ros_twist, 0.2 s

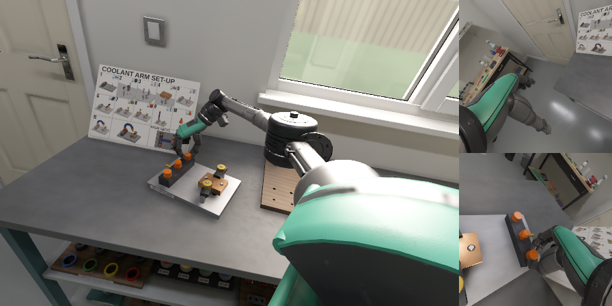R 578 -508 70, 0 0 -100, 58 82 0, 20, tips 15 27 125, 24 62 126, 6 62 126, -10 41 65, -21 39 59. L 556 -38 488, 0 0 -100, -100 0 0, 96, tips 15 12 123, 21 -106 124, 4 -106 125, -13 -107 122, -28 -104 102. Base. Head -53 26. Camera 136 -74 486, 45 -72 -53, -79 -60 15

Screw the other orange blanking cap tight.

right_twist: {linear: {x: 0.002, y: -0.003, z: -0.002}, angular: {x: 0.00, y: 0.00, z: -1.11}}
right_gripper: {position: 0.004}
right_thumb: {thumb_x: 0.004, thumb_y: 0.065, thumb_z: -0.014}
right_index: {index_x: -0.004, index_y: -0.009, index_z: -0.008}
right_middle: {middle_x: 0.000, middle_y: -0.009, middle_z: -0.012}
right_ring: {ring_x: 0.000, ring_y: 0.000, ring_z: -0.016}
right_little: {little_x: -0.004, little_y: 0.004, little_z: -0.008}
left_twist: {linear: {x: 0.000, y: 0.000, z: 0.000}, angular: {x: 0.00, y: 0.00, z: 0.00}}
left_gripper: {position: 0.096}
left_thumb: {thumb_x: 0.000, thumb_y: 0.000, thumb_z: 0.000}
left_index: {index_x: 0.000, index_y: 0.000, index_z: 0.000}
left_middle: {middle_x: 0.000, middle_y: 0.000, middle_z: 0.000}
left_ring: {ring_x: 0.000, ring_y: 0.000, ring_z: 0.000}
left_little: {little_x: 0.000, little_y: 0.000, little_z: 0.000}
cmd_vel: {linear: {x: 0.000, y: 0.000}, angular: {z: 0.00}}
head: {pan: 0.00, tilt: 0.00}
